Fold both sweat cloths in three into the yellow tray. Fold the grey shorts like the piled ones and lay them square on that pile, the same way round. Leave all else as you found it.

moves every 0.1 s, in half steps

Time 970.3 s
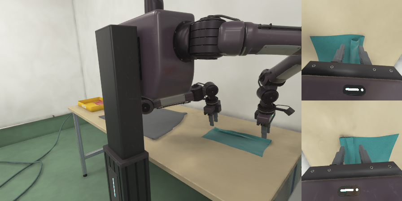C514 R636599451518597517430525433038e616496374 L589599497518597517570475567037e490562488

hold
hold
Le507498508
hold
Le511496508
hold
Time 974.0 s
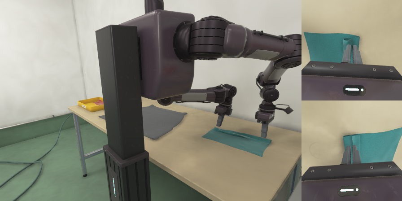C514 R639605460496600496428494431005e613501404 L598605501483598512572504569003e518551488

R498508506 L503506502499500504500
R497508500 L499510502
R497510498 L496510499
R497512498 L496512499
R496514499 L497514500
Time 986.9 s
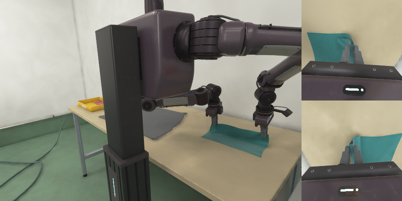C514 R634600451520596519430528434010e616496372 L590600495517596522567472569010e494560494

R480488480511500488500 L477488483512502487500
R479492482511500488500 L480492483509502487500
R479494482511500488500 L480496483509502487500
R477498481511500488500 L480498483509502487500
R479502482511500488500 L479502482508502489500
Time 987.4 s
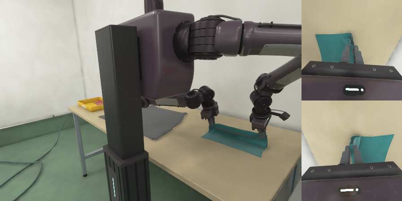C514 R629598446531591529434542438010e613497360 L585598490529590531564457564010e488557505

R479506482510500490500 L479506482508500489500
R479508482510500490500 L480506483510500490500
R480510483510500490500 L483508483509502492500
R482512484509500492500 L482510484506502492500
R483510485509500492500 L482510484506502492500
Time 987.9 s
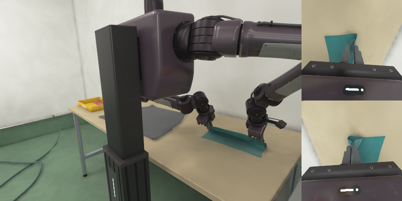C514 R624601441539584537438554442003e609499351 L580601486538584538560446559010e489551516

R485510487508500493500 L483510485506502492500
R484512488506498495500 L487512488505500494500
R485512489506500492500 L485512489506500495500
R487514488505500494500 L487512491506500495500
R490512490506500495500e492516491 L489512492504500495500
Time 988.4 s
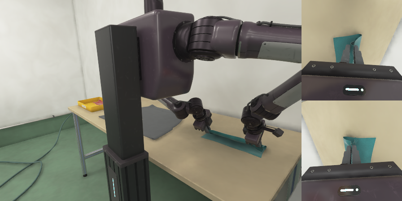C514 R620604437544580542442560445003e606501347 L576604482544579542557439555010e497545521

R492512491e490520490 L489512492502502497500
R490512493504500495500e494518495 L490512493504502498500
R492510494504500495500e496516502 L492512494504500498500
R492510494502500497500e496512499 L494510495502500497500
Re497508498 L494504498
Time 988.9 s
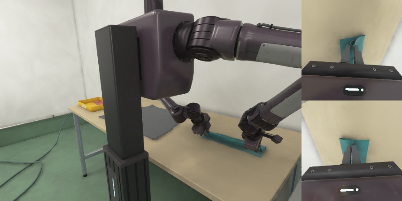C514 R618608435547577544444564447003e604505345 L575608481546577544555436553010e501543522

hold
R497498500
hold
hold
R495500496 L497500498
R492500494 L495500496
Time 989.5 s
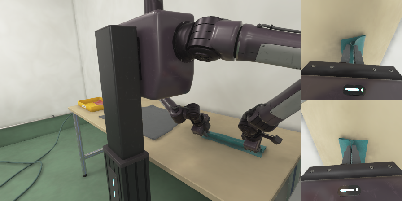C514 R618608435547576544444564448003e604506345 L574608481547577544556436553010e502543522

R488500493 L495500496
R489498495500500500506 L497498498500500500510
R497496498 L497496500500500500504
R502496501501500498512 L500494503500500500505
R504494505 L502494504
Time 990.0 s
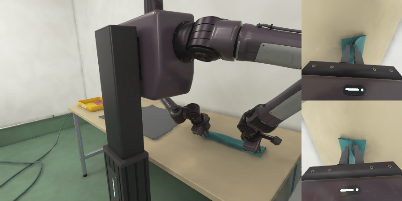C514 R617608434547577544444564448013e604506344 L574608480546577544556436553010e502543522

R501494506500500500507 L502494504500500500506
R502492507 L502494504
R502492504 L501494506
hold
L497498500
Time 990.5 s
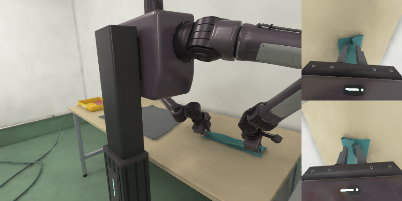C514 R618607435547576544444565448022e604505344 L575607481546577544556436553022e501543522

R492496497497500500500 L492496494
R487494491496500502503 L487494491496500502500
R482492487496500505500 L485492487495500504503
R479492485495500506500 L482492484495500504500
R482492484494500505500 L480490483494500505500
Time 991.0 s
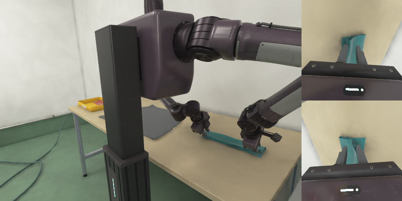C514 R615605432544579542442561446025e602504341 L573605479545579542557439555022e501543522

R482492484494500505500 L479492485495500506504
R483492485495500504500 L482492487496500505500
R485492489496500505503 L487492488495500504500
R493490500495500506500 L494490495495498506500
R501486508491500508500 L502486504495498511504
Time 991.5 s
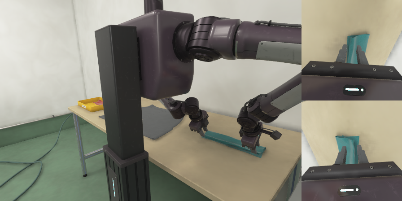C514 R612603430540583538439555443028e601502339 L569603476540583539560445558026e499545522

R508482513490500510500 L507482510491500513500
R511480513488500513504 L509482514489500515500e469532468
R509482514485500514500 L509482514491498516500e484528464
R511486515485500514503 L511486513490498517505
R513492517484502515500 L511492515490498517500
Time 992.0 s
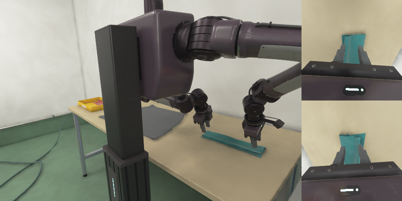C514 R615599433530591528434541438035e606500346 L573599479526592531567460563035e491553513

R513496517484502515500 L511496515490498517500
R511500515485500514500 L509500514490498517500
R508504513488500513503 L509504512491498516503
R506506512489500512500 L507506510492498514500
R505506511490500510500 L504506508495500511500
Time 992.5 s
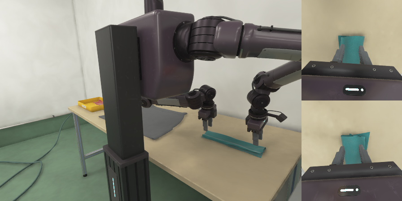C514 R618600437517597516429523434038e612500359 L576600483510597522571477567038e492557503

Re508496526 L502502504496500505500
hold
hold
hold
R500504503498500503500 L502502504498500503503
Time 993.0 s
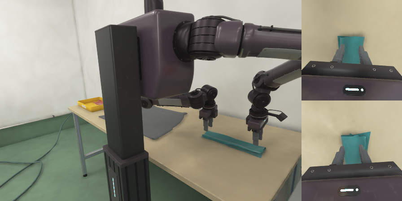C514 R619600438515598514428520434038e613500361 L576600483508598521571480567038e493558501

R502508507494502505504 L505508506494500505504
R503510510491502508500 L507510508492500507500
R503510510491502508506 L508512509491502508507
R503512510490502510500 L510512510490502507500
R501514508490502510508 L510512507488500509500
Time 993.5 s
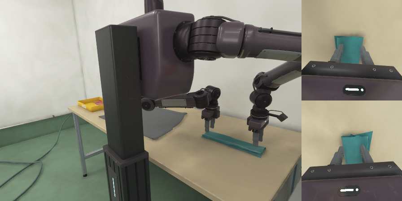C514 R620604440507600506426509434044e615501369 L579603485501599513573490568045e495560494

R500512510490502510500 L508512509490500507500
R502510511490502510500 L508512509490500507503
R501508508491500508500 L507510508492500507500
R500508507495500506500 L505508506494500505500
R499508504498500503500 L500506503
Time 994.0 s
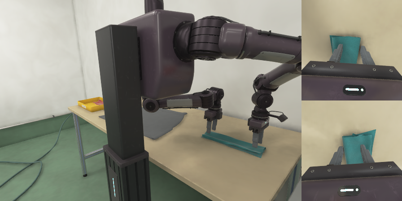C514 R621607442499600499425498434047e615503378 L582606487494600505573501568048e499560488

R499508502 L497508500
R498508499 L497510500500500500500
R497510500 L498510499
R497512500 L498510499
R498512499 L497512500
